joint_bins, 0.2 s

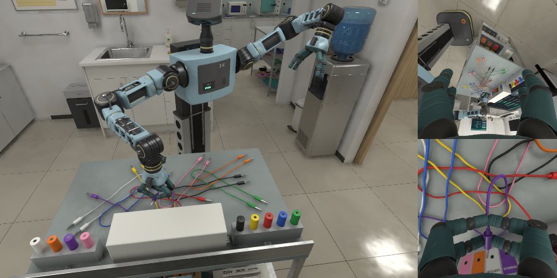R joints -5 81 -1 100 78 -84 -30, 408 -489 69, 4 -3 -100, 76 65 1, 0, tips 19 -4 107, 19 6 107, -19 11 107, -19 -10 106. L joints 147 51 -124 87 -37 93 31, 452 227 406, -1 -40 -91, 100 -3 0, 112, tips 19 66 131, 19 -66 131, -19 -66 131, -19 66 131. Torso joints 726. Base. Camera 991 -684 734, -66 49 -57, 60 80 -1

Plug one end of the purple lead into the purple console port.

152 114 108 119 115 124 87 1 128 128 128 128 128 128 128 128 128 128 128 128 128 128 128 128 128 128 128 255 128 128 128 128 128 128 128 128 128 128 128 128 128 128 128 128
